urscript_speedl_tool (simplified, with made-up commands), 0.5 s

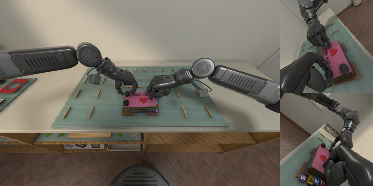R 58 344 274, -35 94 0, -94 -35 0, 0, tips 21 44 80, 17 51 125, 6 43 74, -10 40 66, -22 39 60. L -62 340 302, -1 100 0, -98 -1 -21, 30, tips 15 -24 124, 24 -69 125, 6 -70 125, -10 -41 63, -21 -38 56. Base. Head 0 36. Camera 421, 0 75 66, 100 0 0

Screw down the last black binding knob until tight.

right: speedl(in_tool([0.000, -0.001, 0.000, 0.00, 0.00, 0.00]), a=5)
right: rq_move(255)
right: set_thumb([0.000, 0.000, 0.000])
right: set_index([0.000, 0.000, 0.000])
right: set_middle([0.000, 0.000, 0.000])
right: set_ring([0.000, 0.000, 0.000])
right: set_little([0.000, 0.000, 0.000])
left: speedl(in_tool([0.001, -0.002, 0.000, 0.00, 0.01, -1.34]), a=5)
left: rq_move(174)
left: set_thumb([0.000, 0.000, 0.000])
left: set_index([0.000, 0.000, 0.000])
left: set_middle([0.000, 0.000, 0.000])
left: set_ring([0.000, 0.000, 0.003])
left: set_little([-0.001, 0.000, 0.003])
set_base([0.000, 0.000, 0.000])
set_head([0.00, 0.00])
